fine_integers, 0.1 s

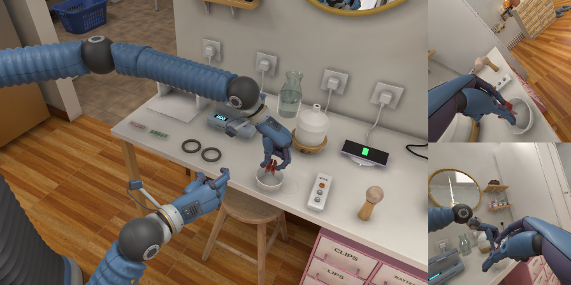R 810 -182 165, 48 82 -30, 85 -35 41, 29, tips 15 10 144, 15 72 142, 6 36 78, -9 32 70. L 1007 -119 84, 3 -2 -100, -78 62 -4, 17, tips 16 -16 145, 15 -59 143, 7 -37 67, -9 -36 57. Camera 678 -711 750, 19 72 -66, 97 -25 0
80962,-18197,16516,-16862,-15431,-16011,2925,1533,963,14398,1493,7170,14222,620,3606,7804,-856,3172,7037,100657,-11908,8386,-13588,28072,-461,1667,1624,-1642,14487,1511,-5912,14270,655,-3707,6728,-917,-3624,5730

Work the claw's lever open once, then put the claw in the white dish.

81017,-18074,16510,-16874,-15451,-16001,2822,1482,1025,14388,1496,7197,14239,651,3574,7829,-855,3171,7047,100670,-11827,8390,-13586,28077,-478,171,1533,-2559,14516,1628,-4871,13886,691,-3655,6650,-915,-3629,5722
